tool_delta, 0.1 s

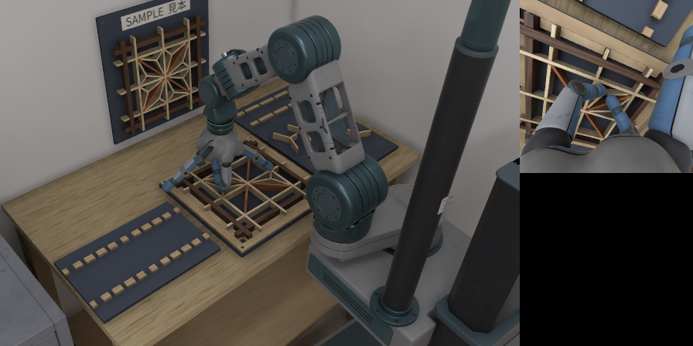R -54 907 1047, 0 100 0, -35 0 93, 8, tips 0 -14 157, 129 0 133, 0 13 157, -126 0 136. Base. Camera 1759, 3 64 77, 100 -5 0

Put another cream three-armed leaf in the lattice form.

R498501494500500500501t500500501i500500500m500501500r500500500 B500500500
